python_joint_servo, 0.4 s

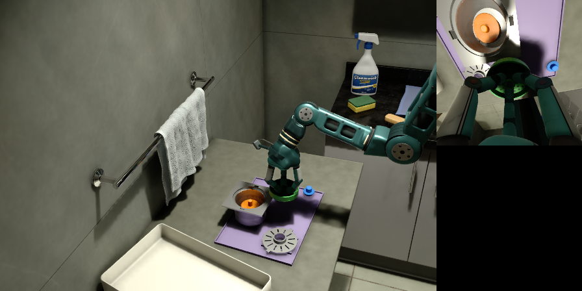R joints -8 12 95 29 -79 134, 481 106 126, 0 0 -100, -57 -82 0, 15, tips 0 -15 152, 14 8 152, -15 9 152. Torso joints 813. Camera -1 1139 1051, 47 -69 -56, -85 -52 -7
arm.servo_j([-0.133, 0.201, 1.661, 0.504, -1.372, 2.338])
arm.gripper.move(0.015)
arm.move_thumb(0.000, -0.015, 0.152)
arm.move_index(0.014, 0.008, 0.152)
arm.move_middle(-0.015, 0.009, 0.152)
torso.move(0.813)

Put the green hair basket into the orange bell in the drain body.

arm.servo_j([-0.185, 0.445, 1.331, 0.491, -1.274, 2.341])
arm.gripper.move(0.000)
arm.move_thumb(0.000, -0.001, 0.144)
arm.move_index(-0.006, -0.004, 0.139)
arm.move_middle(0.007, -0.003, 0.140)
